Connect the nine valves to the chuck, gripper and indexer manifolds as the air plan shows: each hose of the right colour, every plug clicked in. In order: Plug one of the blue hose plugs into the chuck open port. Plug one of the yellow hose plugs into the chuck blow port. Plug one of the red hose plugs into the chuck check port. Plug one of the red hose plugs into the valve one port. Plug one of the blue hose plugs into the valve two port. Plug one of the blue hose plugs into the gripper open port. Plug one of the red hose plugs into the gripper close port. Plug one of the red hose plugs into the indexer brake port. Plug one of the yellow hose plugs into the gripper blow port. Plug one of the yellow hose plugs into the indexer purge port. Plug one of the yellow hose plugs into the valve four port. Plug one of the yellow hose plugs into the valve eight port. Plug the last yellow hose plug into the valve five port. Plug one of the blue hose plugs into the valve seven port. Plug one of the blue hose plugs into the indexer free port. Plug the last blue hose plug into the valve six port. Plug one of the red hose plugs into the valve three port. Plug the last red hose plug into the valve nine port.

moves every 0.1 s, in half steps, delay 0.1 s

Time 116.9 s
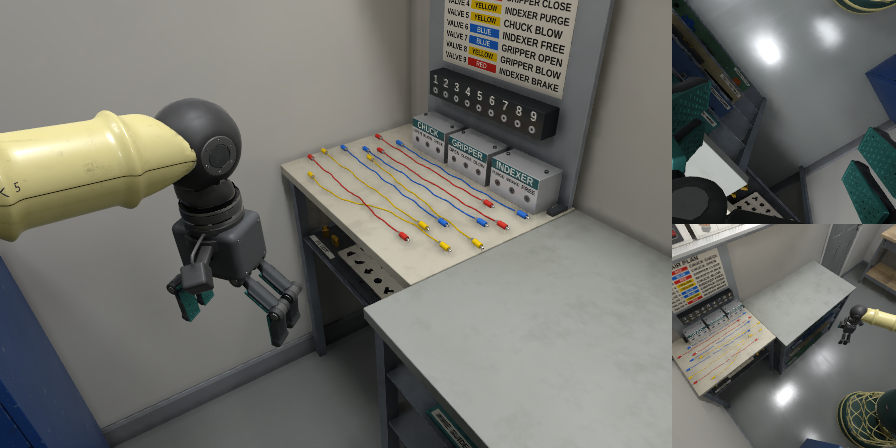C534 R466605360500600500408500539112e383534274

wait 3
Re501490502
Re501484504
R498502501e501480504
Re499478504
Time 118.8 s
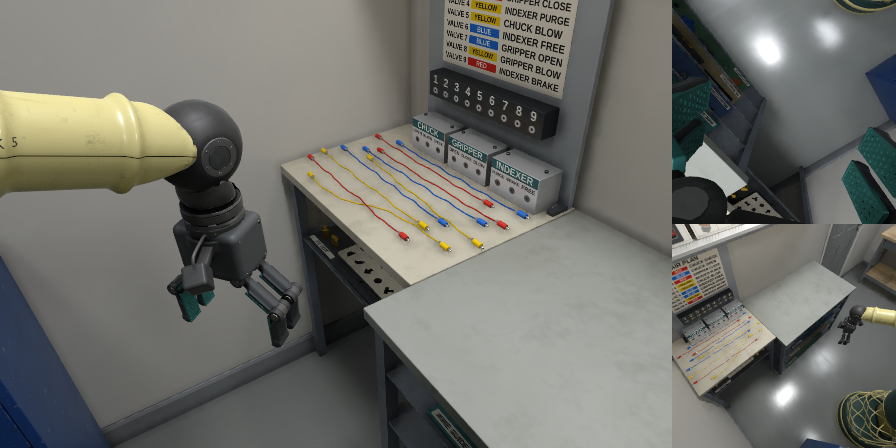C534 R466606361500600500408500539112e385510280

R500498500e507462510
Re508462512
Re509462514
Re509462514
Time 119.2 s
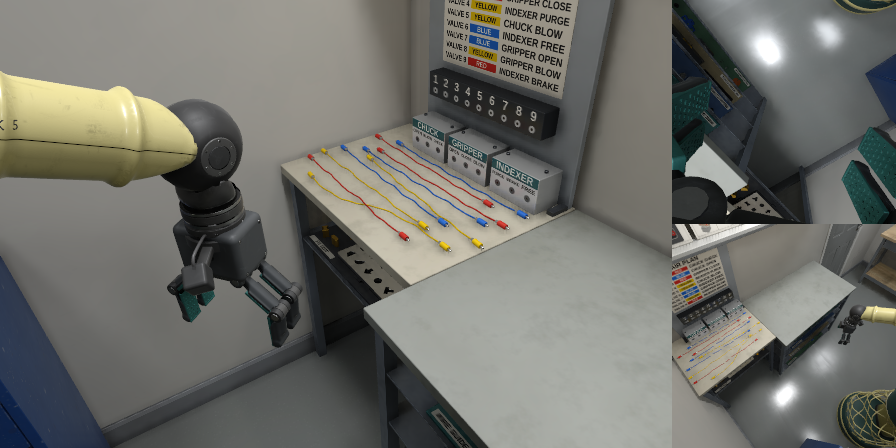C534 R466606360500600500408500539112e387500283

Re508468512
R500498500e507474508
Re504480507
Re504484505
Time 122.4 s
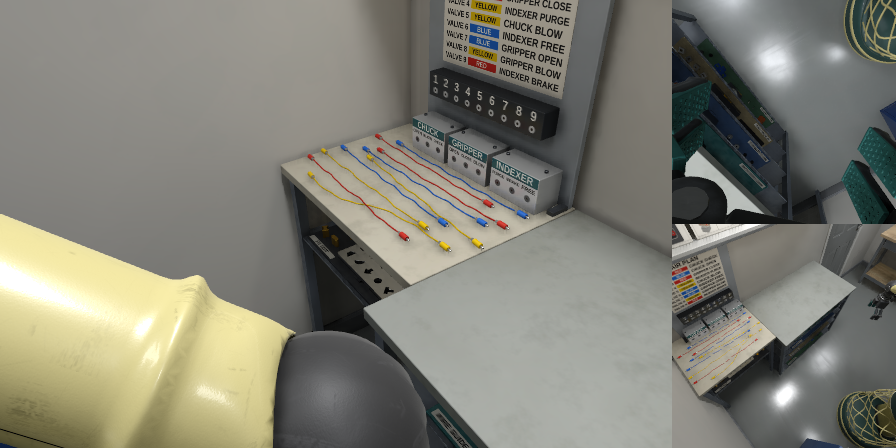C534 R499605283500600500408500539112e392491284

hold
hold
B503500498
B511500493
B522500485
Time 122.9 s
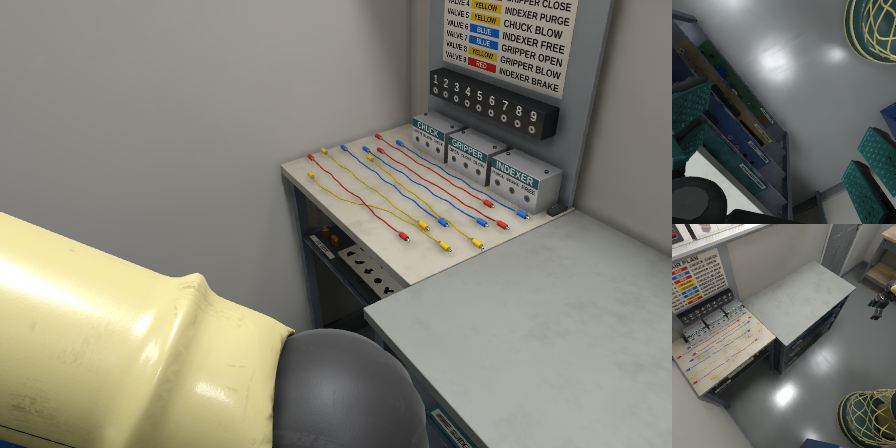C534 R499605283500600500408500539112e392492285

B533499477
R503502503 B544499470
B553498466
R503500501 B559498461
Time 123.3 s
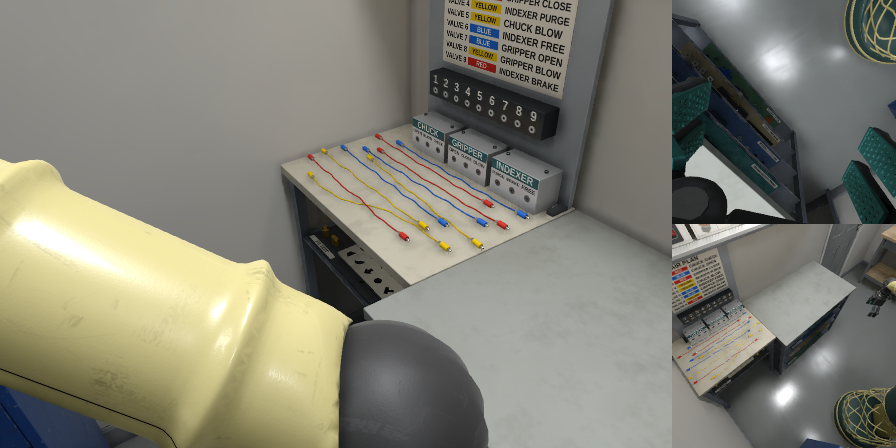C534 R507605284500600500411500545112e400492293

B563498459
B565497457
B565497456
R499500498 B563498460
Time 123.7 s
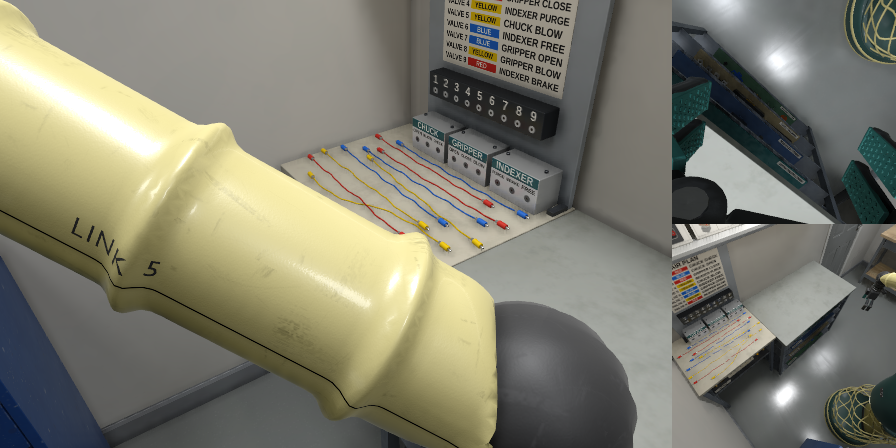C534 R525605285500600500418500557112e423491310

B558498463
B551498466
B542499473
R497498499 B531499481
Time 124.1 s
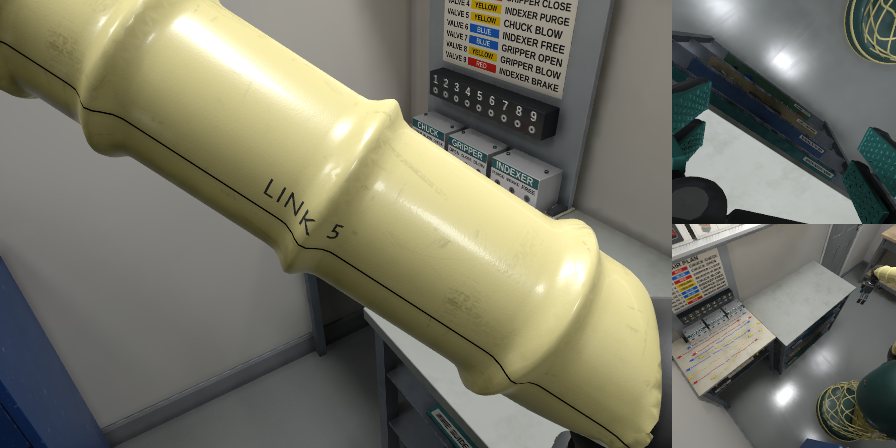C534 R539605285500600500425500566112e439491320

B519500488
R496498501 B508500496
B505500503
R496498499 B510500509
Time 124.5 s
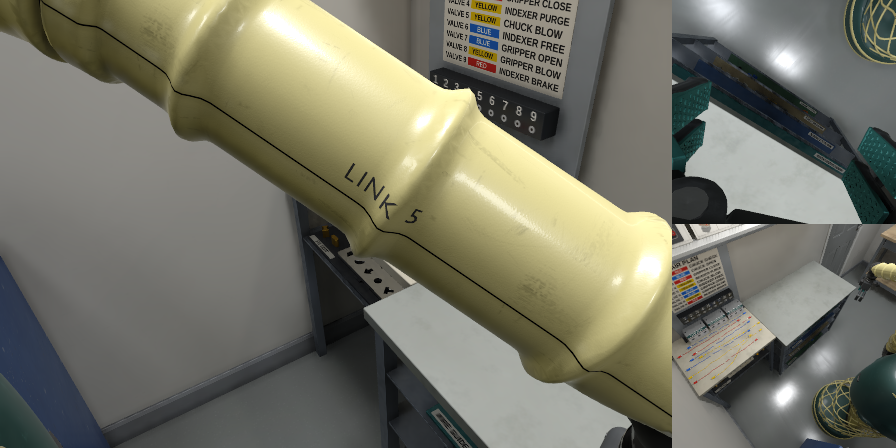C534 R543606285499600500427500568112e442492323

B517500517
B524500525
R501500504 B531501532
B538501539
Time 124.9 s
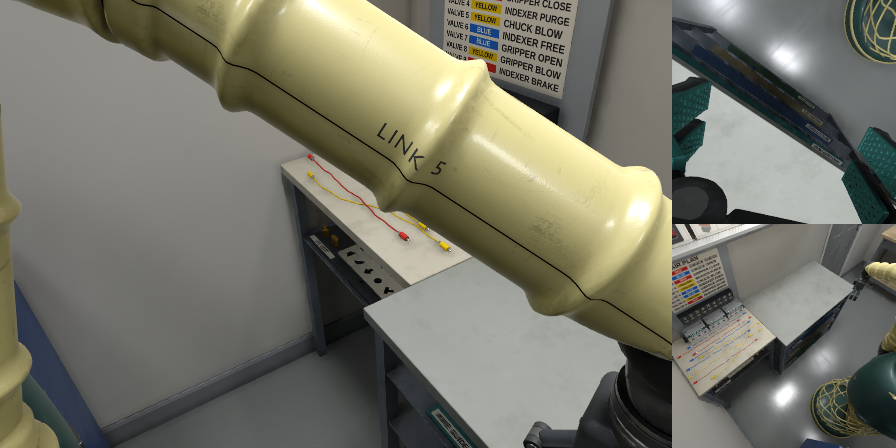C534 R548606299500600500424500565112e446491331

R500500506 B544502544
B550502550
B555503553
R499498503 B560503558
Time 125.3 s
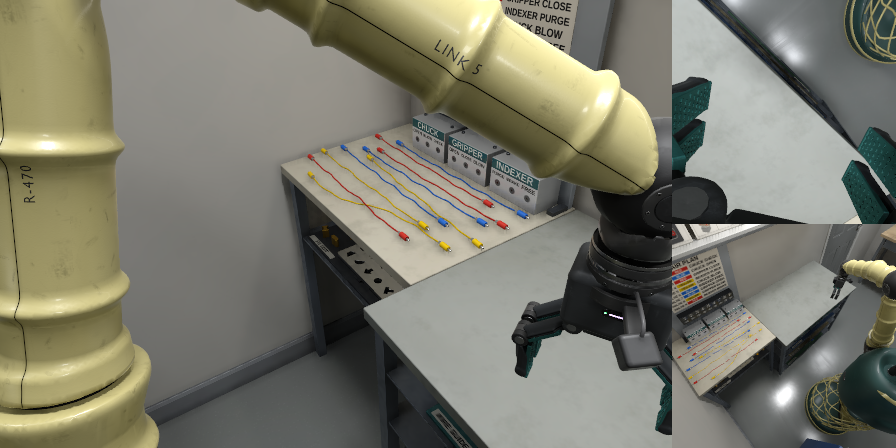C534 R559606337500600500416500554112e454492356

B564503562
B567504565
R499500503 B570504569
B572505569
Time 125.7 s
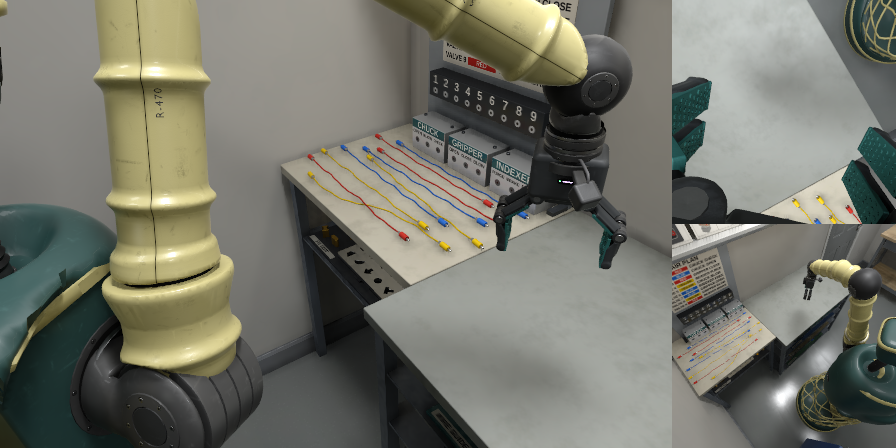C534 R567606401500600500406500535112e460492403

B573505571
B573505569
B572505569
B571505569
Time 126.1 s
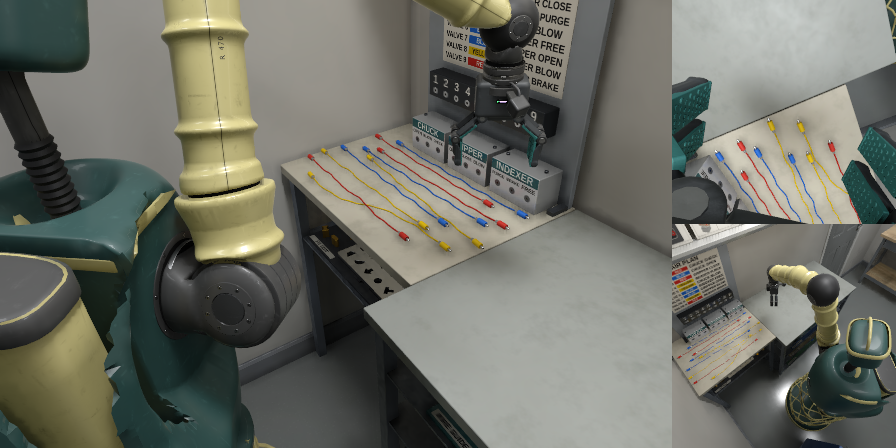C534 R561606467500600500401500514112e456492446

B569505567
B567504564
B564504560
B560504558
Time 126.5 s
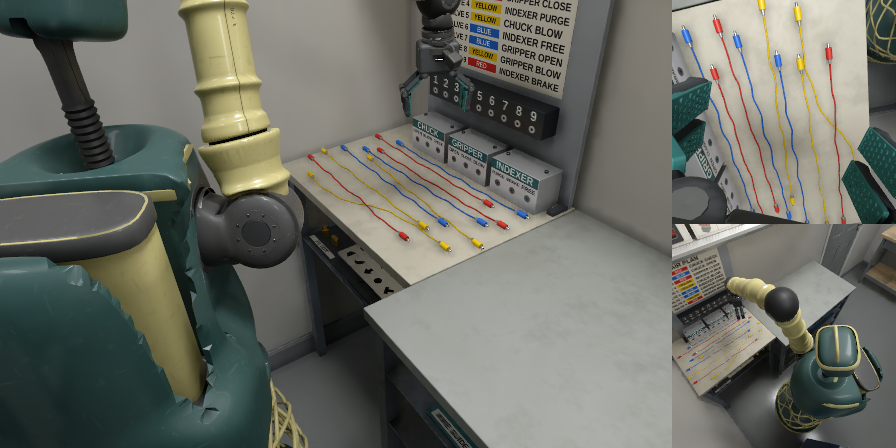C534 R543606526500600499400500494112e445492484

B555503553
B550503547
B544502542
R501498496 B538502536
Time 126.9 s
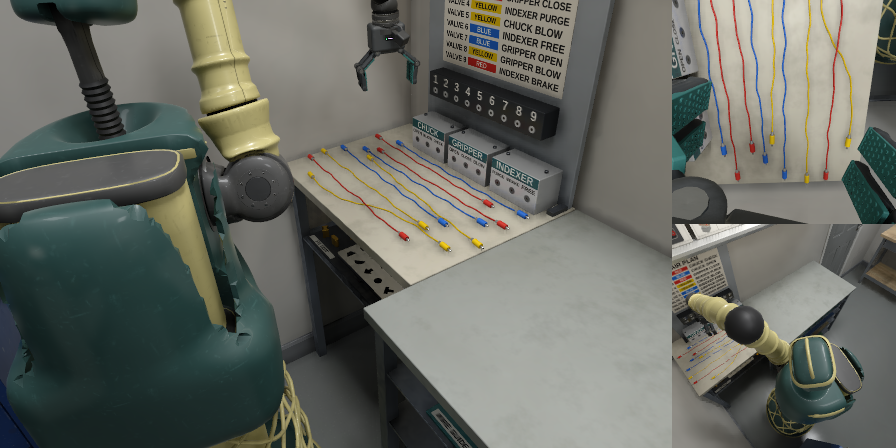C534 R522606565500600499402500480112e434492505

B532502531
B525501523
B518501515
R504498494 B510501510
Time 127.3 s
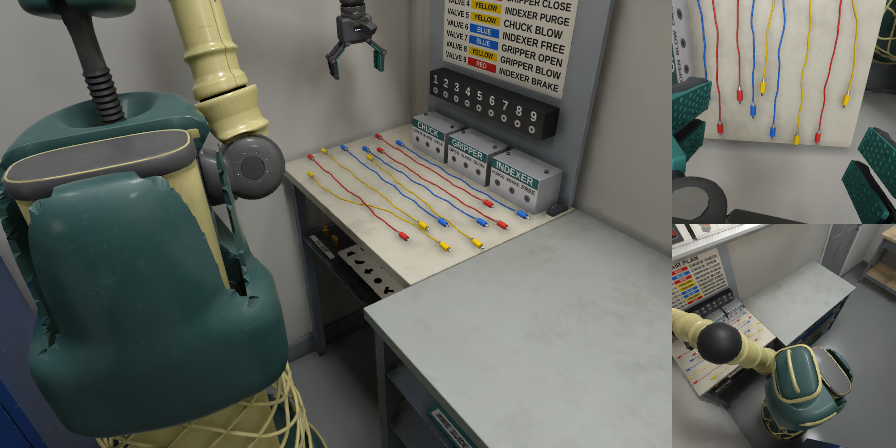C534 R505606591500600499405500470112e423492523

hold
B500501498
B500501491
B500501482
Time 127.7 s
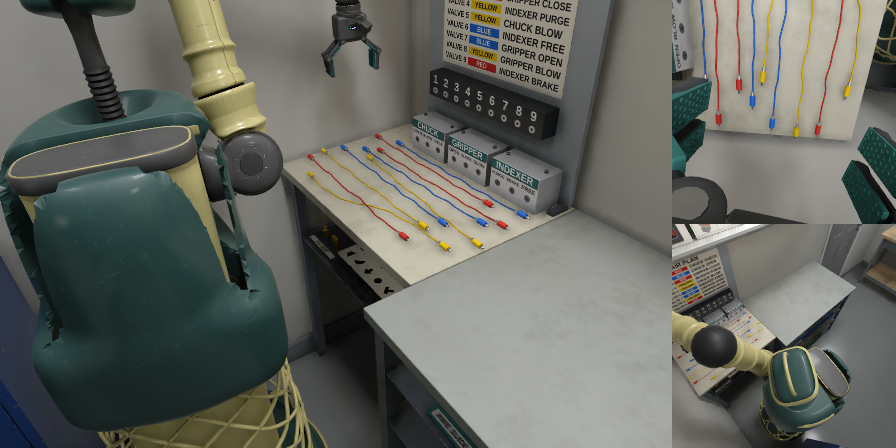C534 R505605592500600500405500470112e423492524

B500501474
B500501467
R501498496 B500501459
B501501452
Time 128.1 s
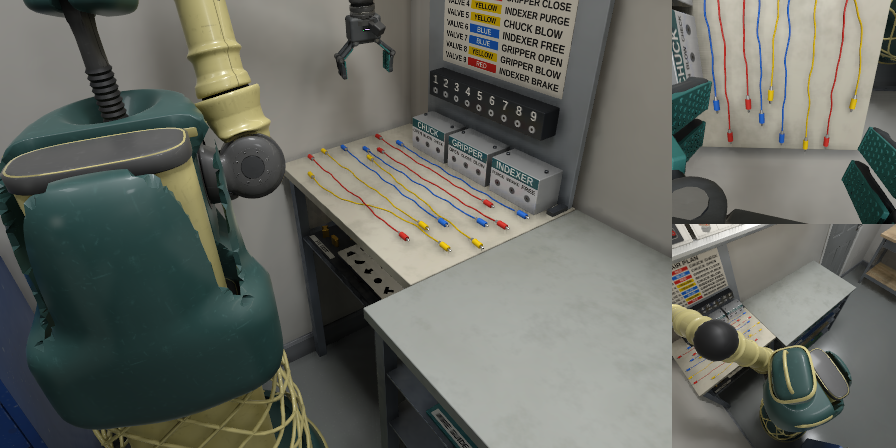C534 R517605583500600500402500478112e430491521

R501500497 B501501446
B501501440
B501501435
B502501430
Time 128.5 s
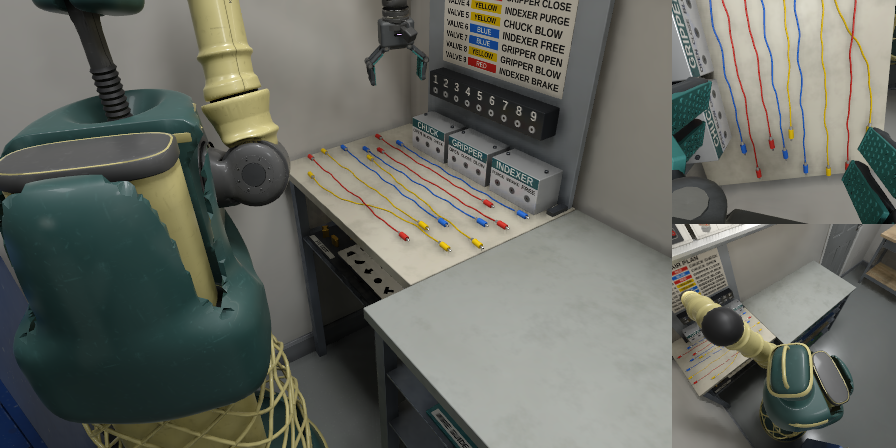C534 R535606565500600500400500493112e439491517

R499498498 B502501426
B502501423
B502501420
B502501418
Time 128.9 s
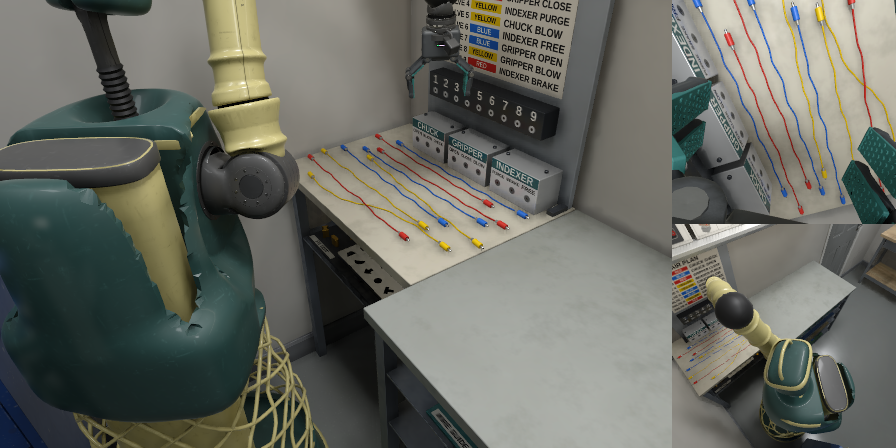C534 R558605528500600500402500517112e455491504

R500500500 B502501416
B502501416
B502501416
B503501416
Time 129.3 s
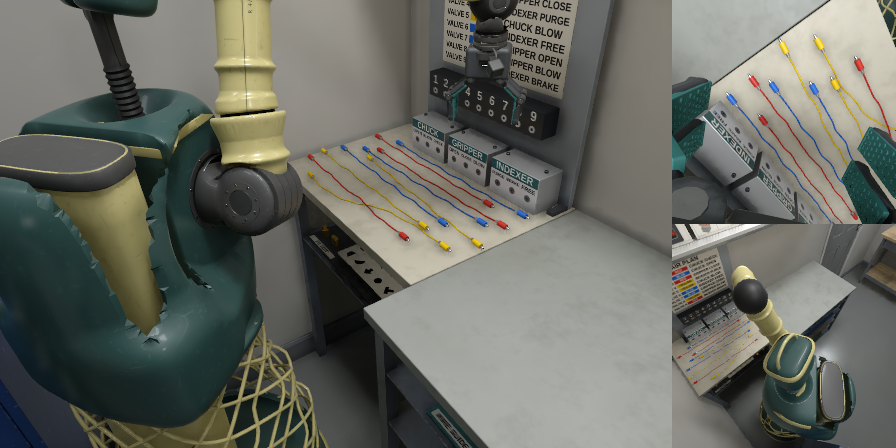C534 R573606486500600500409500542112e467491488

B503501417
B502501419
B502501422
B502501426
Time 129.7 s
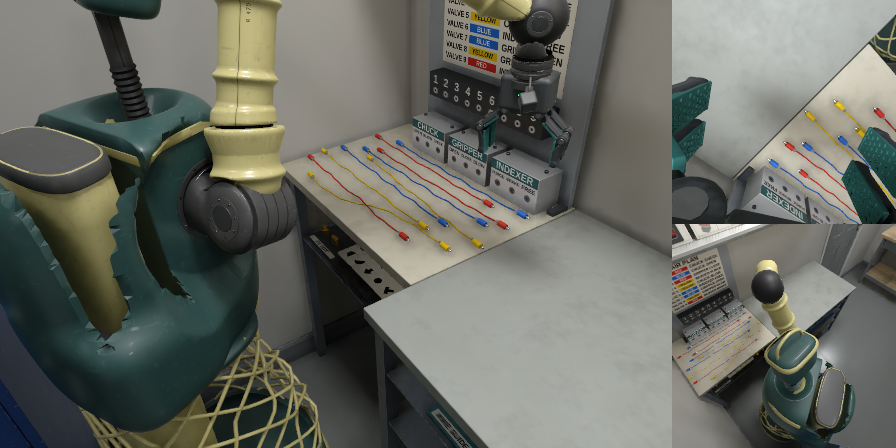C534 R576606444500600500422500562112e474491472

B503501430
B503501435
B502502439
B502502445
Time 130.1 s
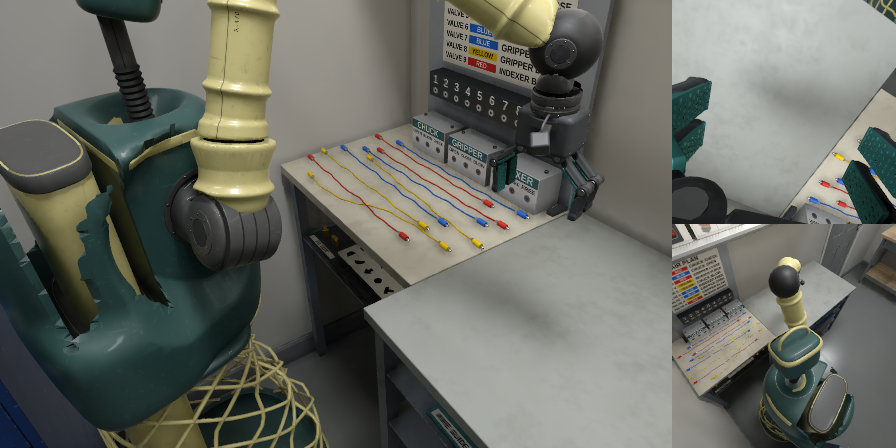C534 R571605412500600500435500576112e476491460

R499498503 B502502452
B502502458
B502502465
B501502473
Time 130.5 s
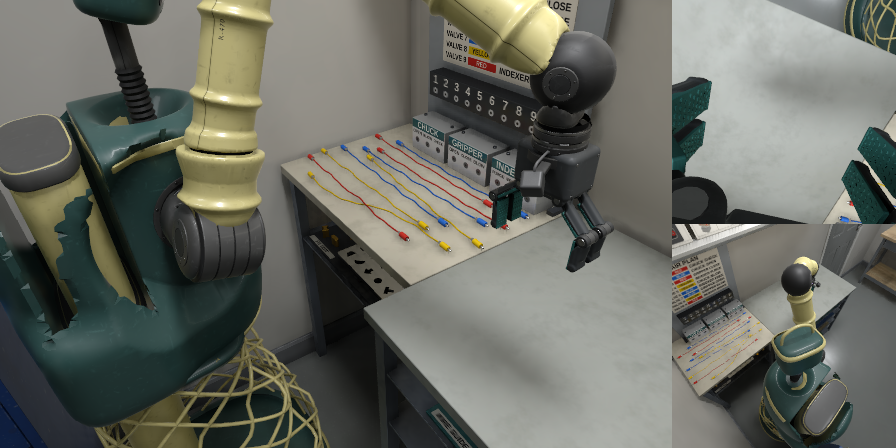C534 R563605385500600500448500585112e476491447

B501502480
R499500503 B501502488
R502500506
hold
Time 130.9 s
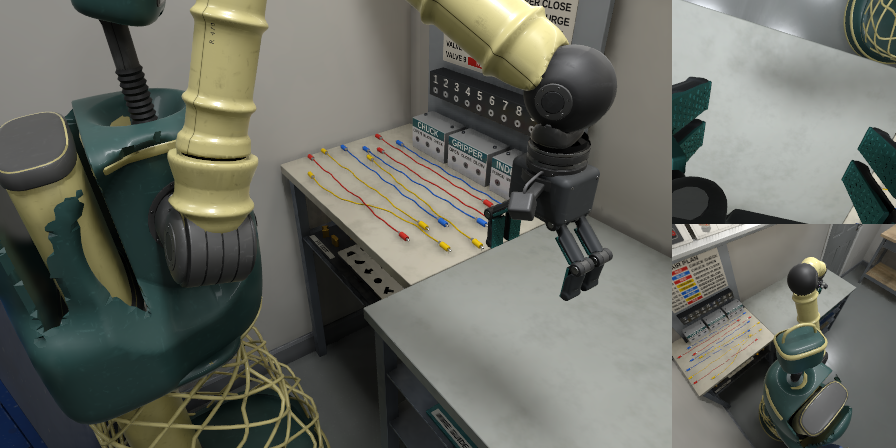C534 R559606377500600500452500588112e476491444

hold
hold
B500500500
R499502503
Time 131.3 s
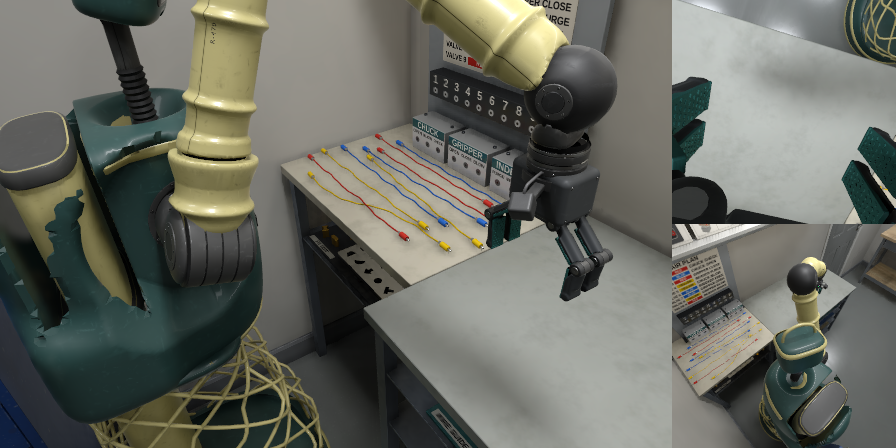C534 R559605377500600500452500588112e476491445

R497504505501502502500e501500497
R499506509499502504500e502498493
R499508511498502507500e503498491
R496512514499504509500e505500490
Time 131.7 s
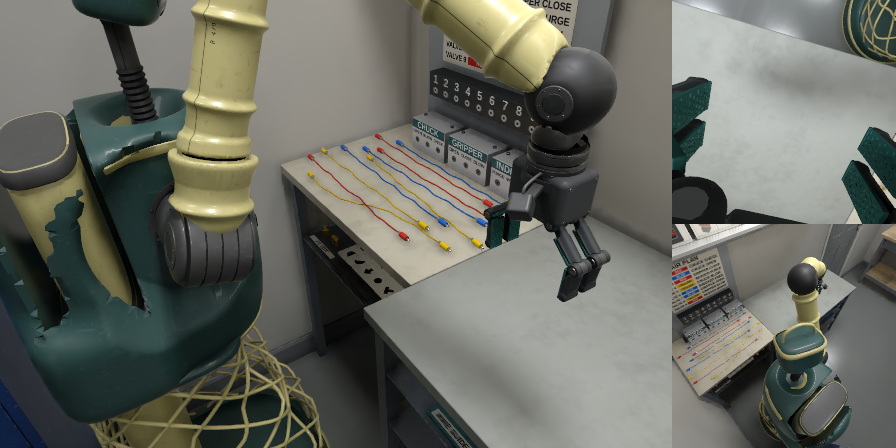C534 R559607379497600500453499588112e477491444

R495514518499506511500e506500487
R496516520497506511500e505498484
R497516524496506514500e507498481
R495518525494506514500e507498481
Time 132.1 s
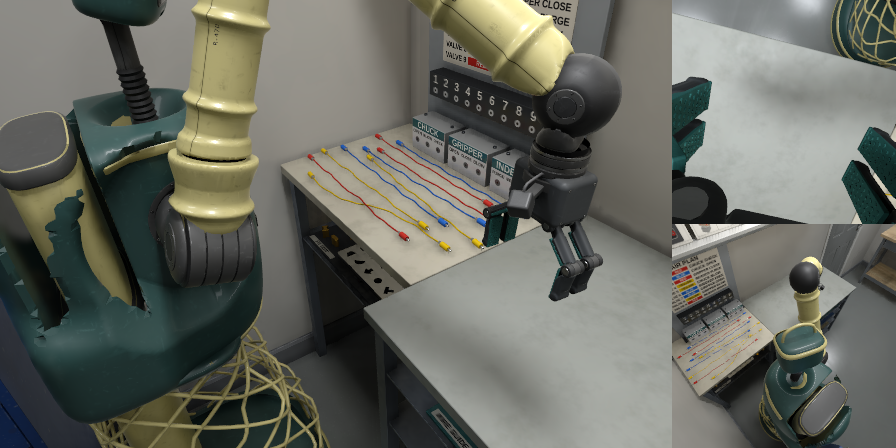C534 R558609382491600499457497590112e478491442

R494518527492506515500e508498479
R495518529490508516500e507496477
R495516531490508514500e508496474
R497516530487508513500e508498472
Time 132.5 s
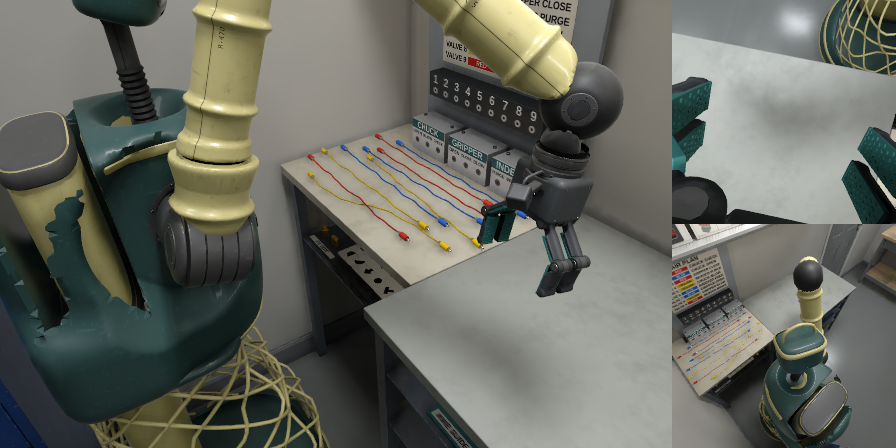C534 R557614388478597492462499593112e480491436

R498514532485508511500e508498472
R501512535482508510500e510498472
R504512539482506508500e510498472
R505512542478504505500e510500474
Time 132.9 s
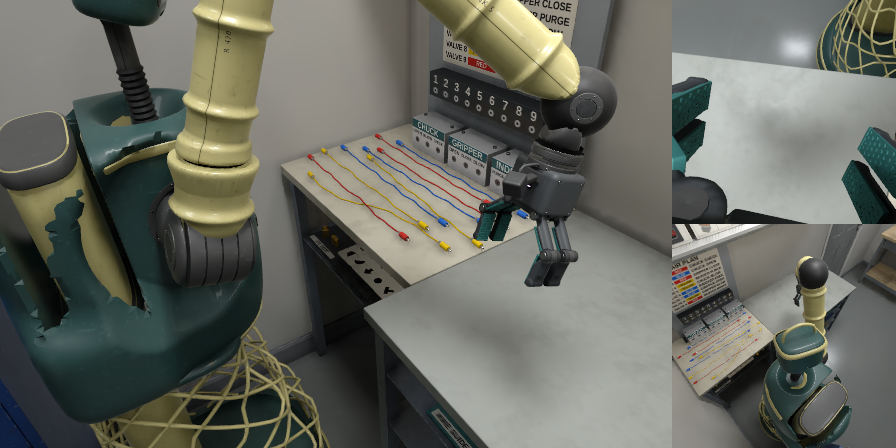C534 R557617395470594484467506594112e481490432

R507510548477504501500e508500474
R509508554477504495500e509500476
R511510561478504490500e510500478
R513510567479502488500e511502482
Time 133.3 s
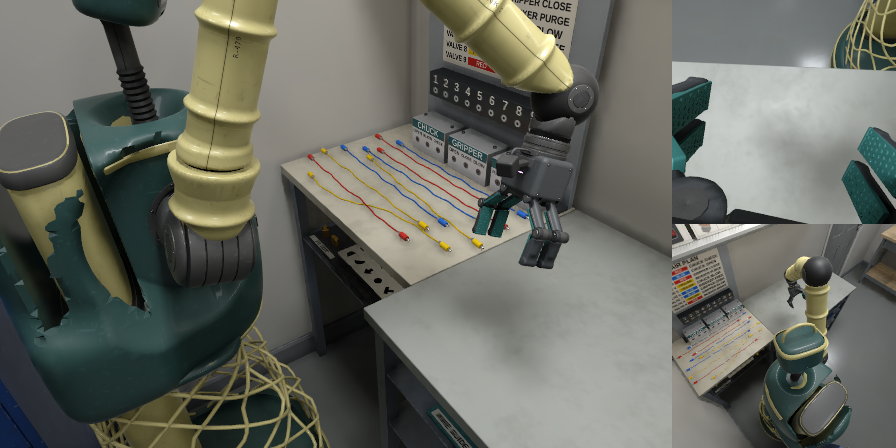C534 R559619406470589467471524592112e484490426

R514510575482500483500e510502484
R514508582484500478500e508502485
R511504587486500475500e508502485
R510502589489498472500e508502485
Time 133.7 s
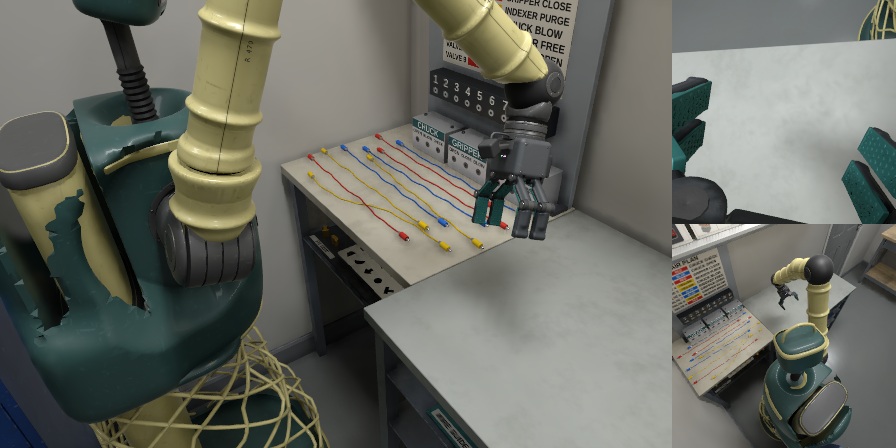C534 R562621423482587454476541588112e486491424

R507500594493498471500e507500483
R505498599498498469500e508502485
R500498605502496468500e508502485
R494500611507492468500e512504484
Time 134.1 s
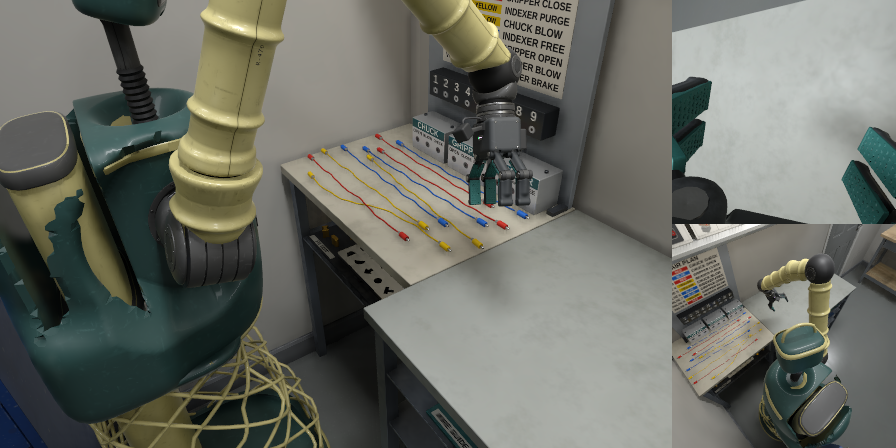C534 R564621444502586450485550585112e487491422

R487502616512490471500e517504482
R483504617517486474500e523508480
R481504617520484477500e528510476
R478502614524482482500e534514474
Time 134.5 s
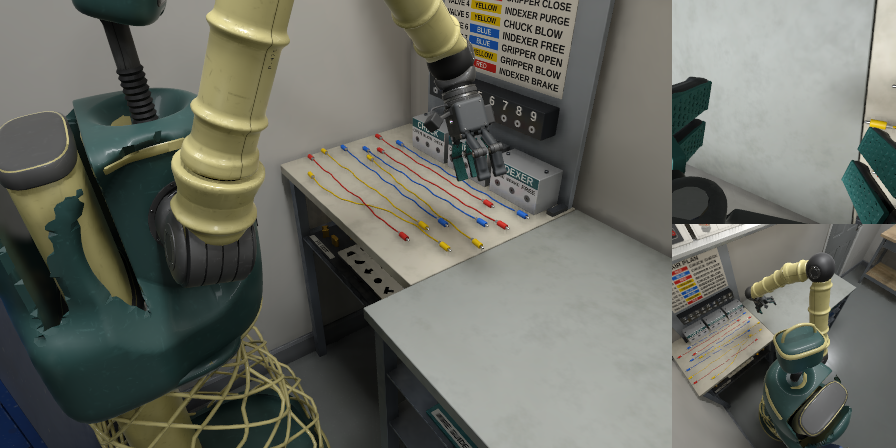C534 R561621466523587456488547587112e490492420

R476498609527480485500e537514471
R474494603527480487500e540516468
R475490598527480487500e540518468
R474486590528482489500e538520469
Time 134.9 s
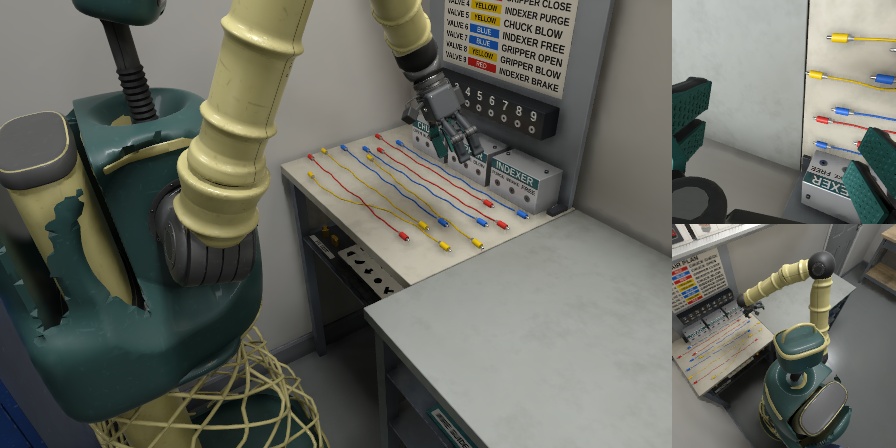C534 R555620493540589479480531593112e500496415

R474480582527484491500e536520467
R475476573525484494500e533518471
R475476567525486494500e529516474
R477478558522488495500e526516477
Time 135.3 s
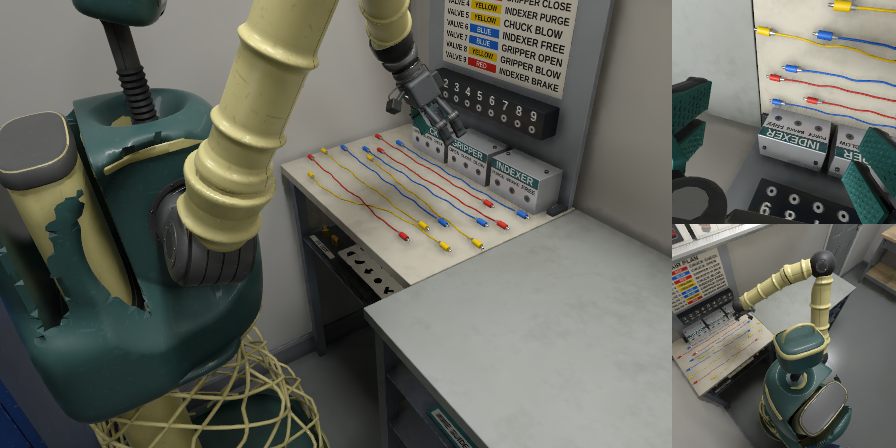C534 R550615510547588500471515595112e506500410

R479478547520490496500e522514478
R483478537516492497500e519512481
R486482530512494498500e515508487
R490488522510494499500e511508490
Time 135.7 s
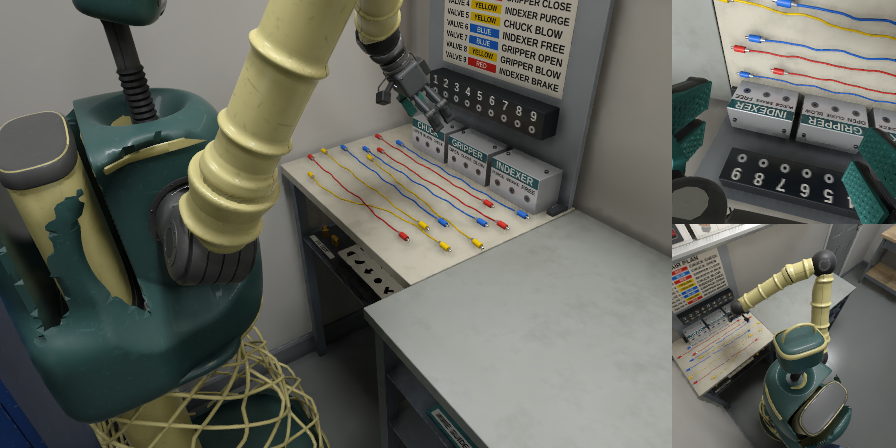C534 R545610520549586515466504594112e510502407

R494492514e508504491
hold
R498500501502500499500
hold
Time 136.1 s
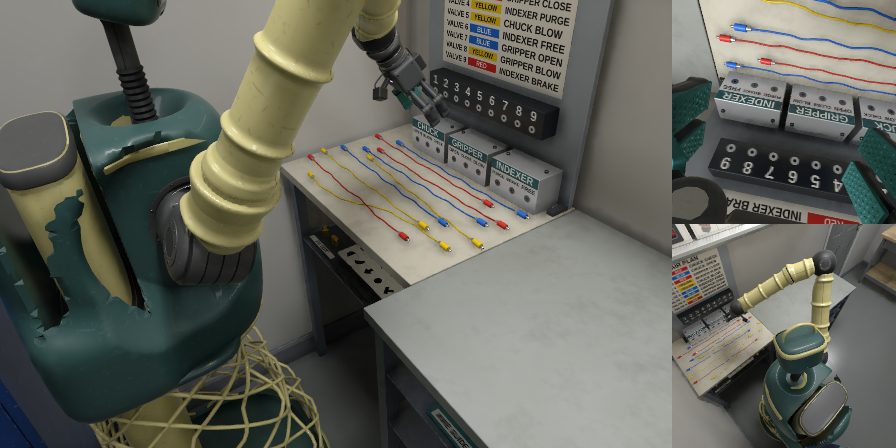C534 R544609522549585519464501593112e511503406

hold
R499498503
R498500513499496503500
R498502528499492503500
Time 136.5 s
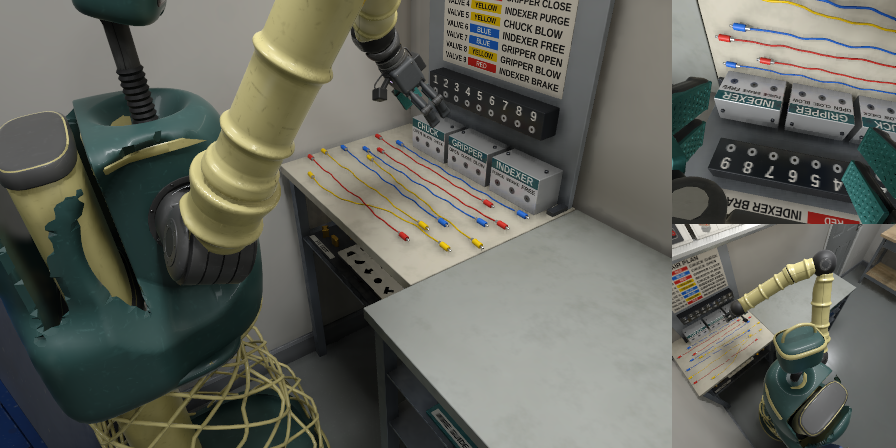C534 R544609522550585519464500593112e511503406

R496504545499488504500
R495506563497482505500e533520536
R491510583494472508500e549534549
R491516602493462511500e563546558
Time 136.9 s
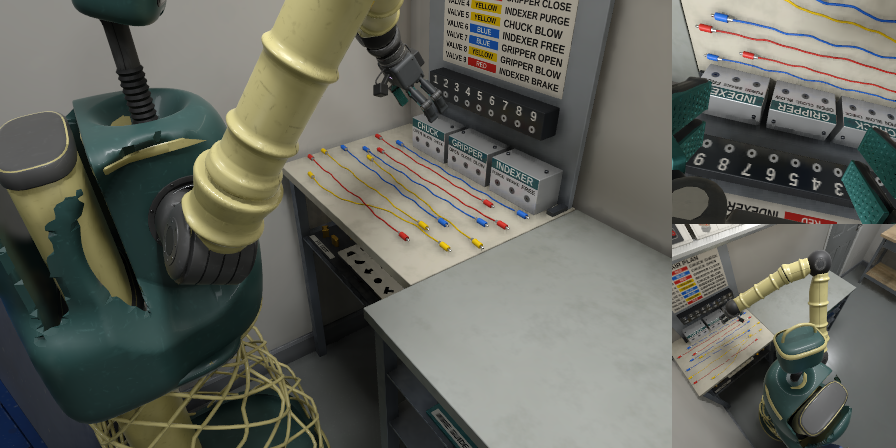C534 R543610531545586522455500589112e515505412

R491520610494454513500e571558565
R490524612492448513496e575570570
R488528613489446512500e576580579
R488530613487442513487e570588587
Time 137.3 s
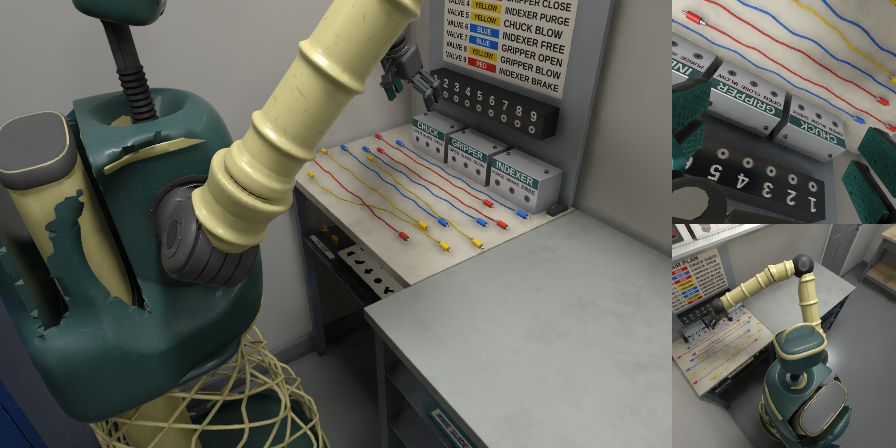C534 R541614554529591528429501570111e529517426

R490534612485440511500e560590596
R489536611484440509487e549594606
R489540609483440507500e532594614
R488544607483440506488e516592621
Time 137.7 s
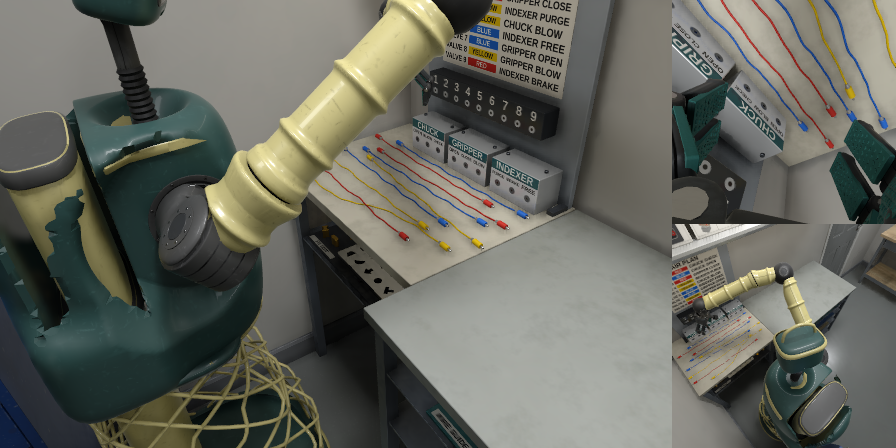C534 R539622581507597524404500528086e543541454

R490546606484442501500e499586626
R492548606483444499488e482584628
R493554601484448497500e468582628
R494560599486450496493e456582625
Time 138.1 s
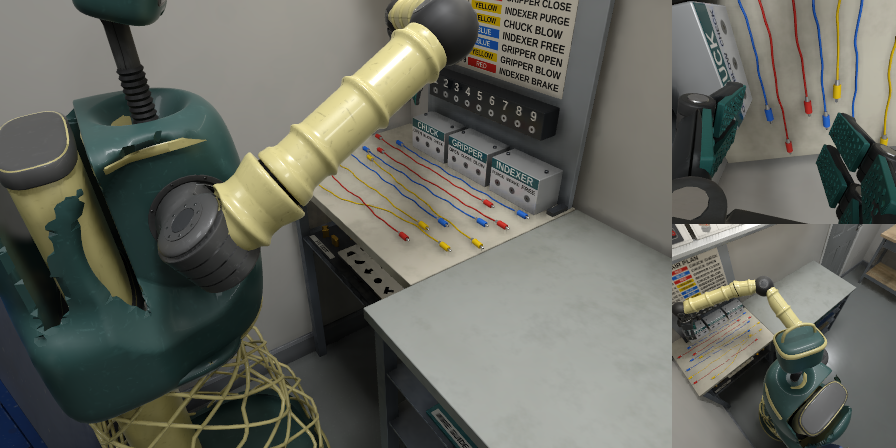C534 R537632604497599511401499485064e540560482

R496564594487456494500e446580620
R498570587489462493500
R503574568494474494500
R509570548498484494500
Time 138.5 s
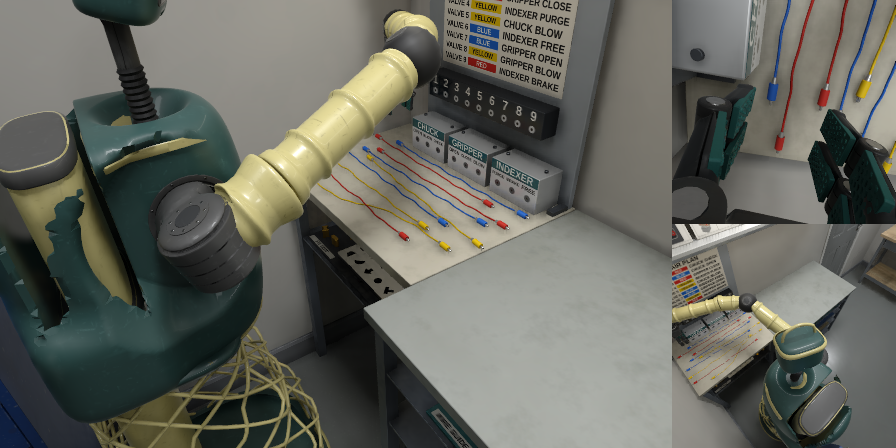C534 R536644621497600501409498458058e531574501

R512554519
R511536501
R508516493
R503504497
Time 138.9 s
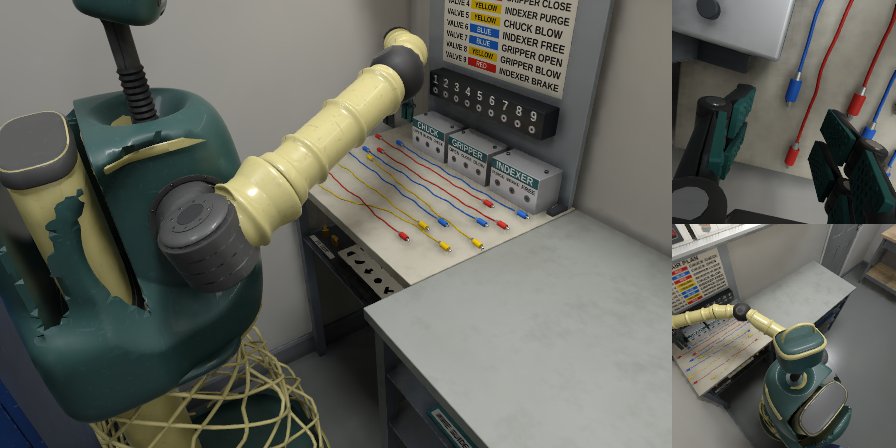C534 R538657627499600500413499451058e527583508

R502500499500500500500
R500500500
hold
hold
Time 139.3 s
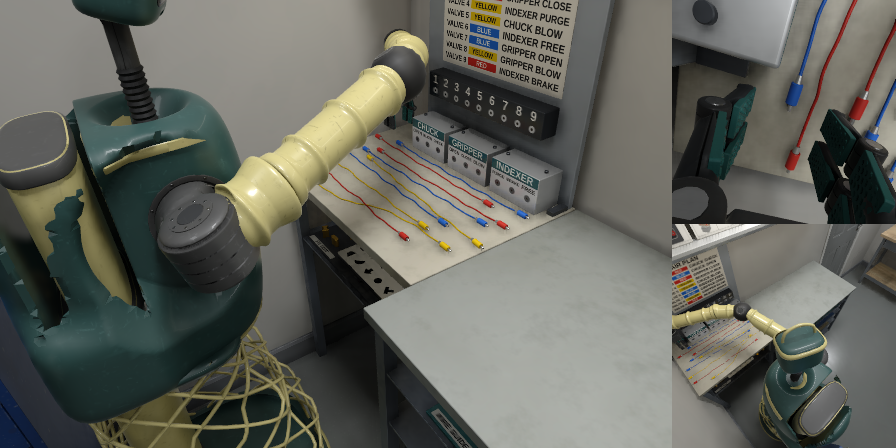C534 R538657627499600500413499451058e527583508

hold
R495504485501508497470e516492484
R493512471501518496500e526484469
R494524462502526493500
R495536464502530493500
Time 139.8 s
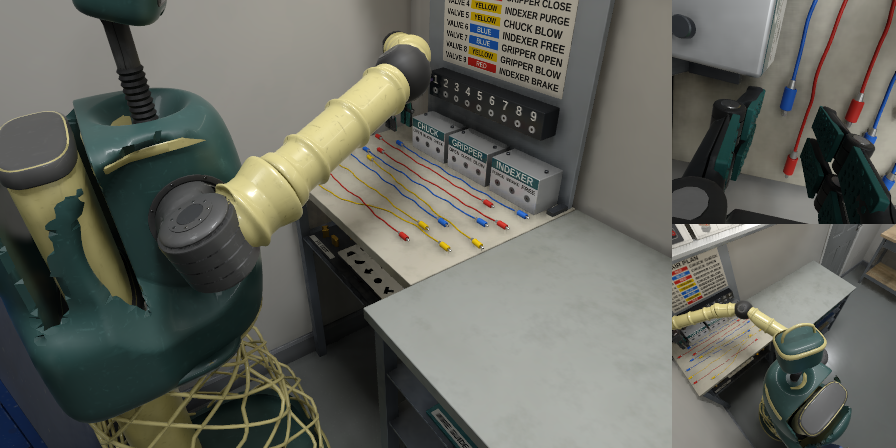C534 R538658623501600501410501457032e530581505

R499538477503522495500
R506534487501510497500
R513530494
R512524498
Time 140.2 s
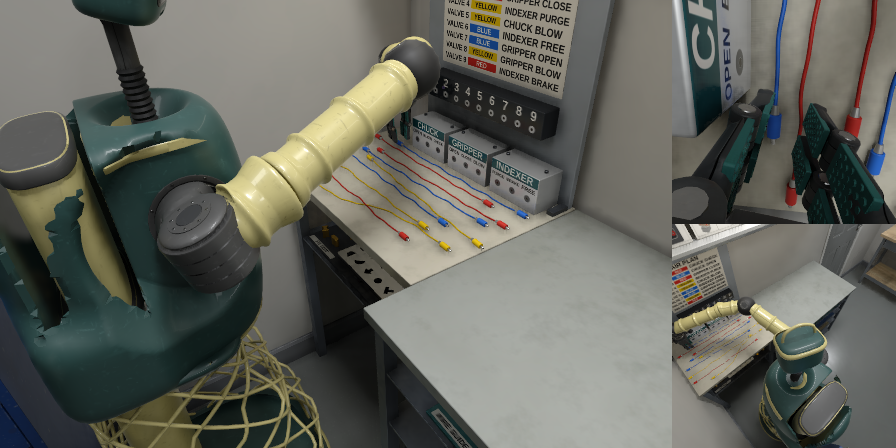C534 R538667618506600502404506472028e533579501

R508520499
R502518499
R500514500
Re504512501
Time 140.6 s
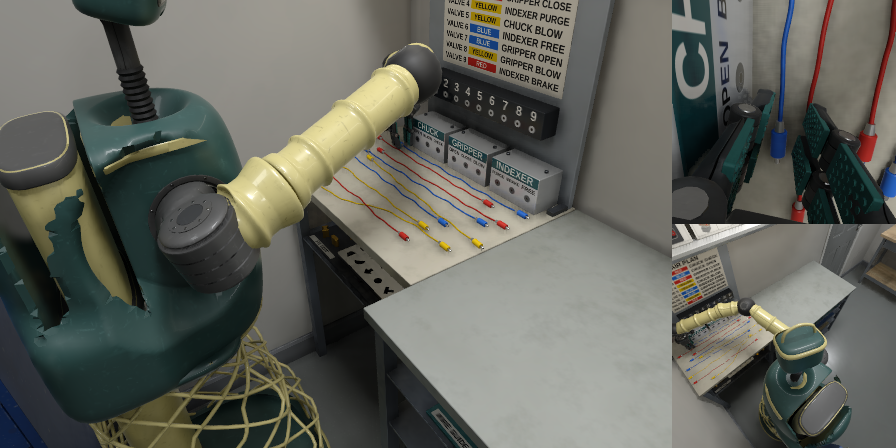C534 R540671618505600502404506471028e534582501

R500502500
hold
hold
R498500501500500500472
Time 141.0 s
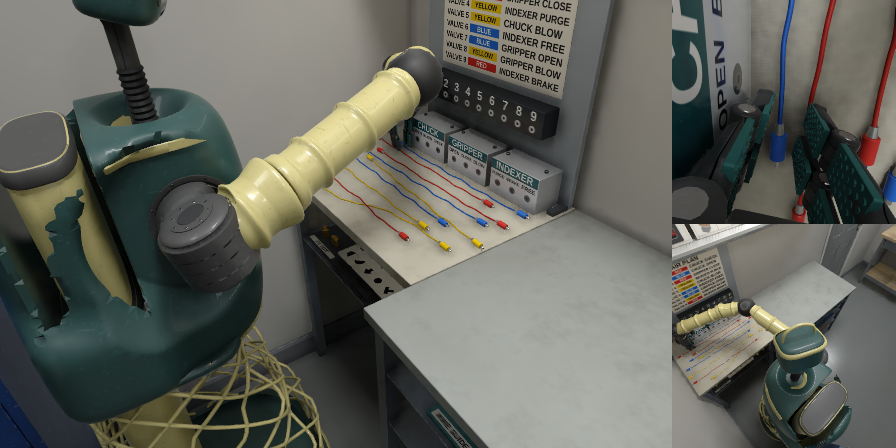C534 R540672618505600502404506471028e534583501

hold
hold
R500500500
hold
